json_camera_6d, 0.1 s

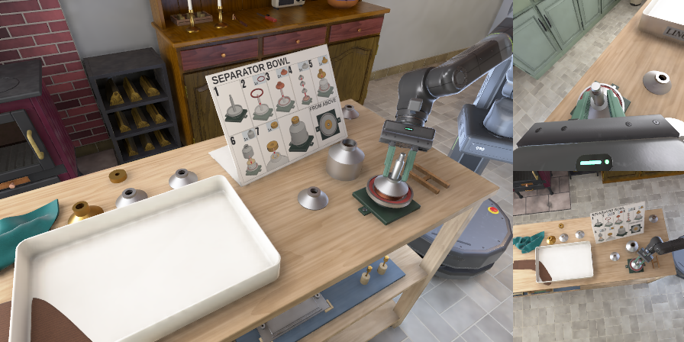R 332 8 732, -29 96 -5, -92 -26 31, 31. Base. Camera 574, 0 -77 -64
{"arm": {"position": [0.332, 0.008, 0.732], "rotation": [-0.282, -0.137, -0.950, -0.916, -0.256, 0.309], "gripper": 0.031}, "base": [0.000, 0.000, 0.000]}

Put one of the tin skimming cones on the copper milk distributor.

{"arm": {"position": [0.333, 0.016, 0.739], "rotation": [-0.286, -0.126, -0.950, -0.916, -0.255, 0.309], "gripper": 0.060}, "base": [0.000, 0.000, 0.000]}
